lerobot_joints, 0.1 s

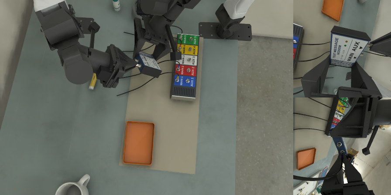R joints 28 0 97 46 43 14, 306 -22 224, 2 84 -55, -52 48 71, 7. L joints 66 -17 124 35 98 -111, 263 6 164, 37 -49 -79, -1 -85 53, 60. Camera 614 36 929, -29 -2 -96, -5 100 -1
{"right_j1.pos": 27.8, "right_j2.pos": 0.3, "right_j3.pos": 97.3, "right_j4.pos": 45.7, "right_j5.pos": 43.2, "right_j6.pos": 13.6, "right_grip.pos": 10, "left_j1.pos": 65.6, "left_j2.pos": -16.9, "left_j3.pos": 124.1, "left_j4.pos": 35.4, "left_j5.pos": 97.8, "left_j6.pos": -111.3, "left_grip.pos": 79}

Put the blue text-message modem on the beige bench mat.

{"right_j1.pos": 27.5, "right_j2.pos": 0.3, "right_j3.pos": 97.3, "right_j4.pos": 45.6, "right_j5.pos": 43.2, "right_j6.pos": 15.3, "right_grip.pos": 0, "left_j1.pos": 65.6, "left_j2.pos": -16.9, "left_j3.pos": 124.2, "left_j4.pos": 35.0, "left_j5.pos": 97.9, "left_j6.pos": -111.1, "left_grip.pos": 66}
